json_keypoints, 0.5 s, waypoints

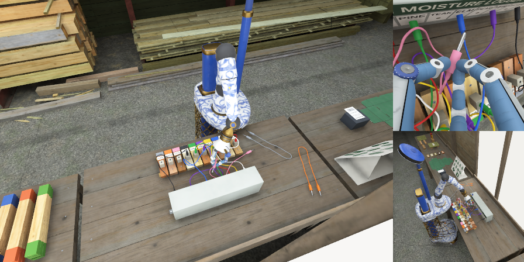R 445 -215 133, 27 -47 -84, -66 -73 20, 5, tips 0 -21 146, 6 1 148, -3 2 146. Base. Camera 962 -458 1092, -61 18 -77, 31 95 -3
{"arm": {"points": [412.9, -158.2, 233.3, 453.4, -205.9, 130.2, 437.0, -224.0, 135.2], "thumb": [0.0, -20.9, 145.8], "index": [6.4, 0.9, 147.8], "middle": [-3.4, 2.2, 146.1]}, "base": [0.0, 0.0, 0.000]}

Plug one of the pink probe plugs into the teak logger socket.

{"arm": {"points": [392.8, -204.0, 190.8, 454.0, -214.4, 86.4, 448.8, -250.5, 93.6], "thumb": [0.0, -3.1, 137.6], "index": [-20.6, -12.1, 126.8], "middle": [19.4, -11.7, 127.2]}}
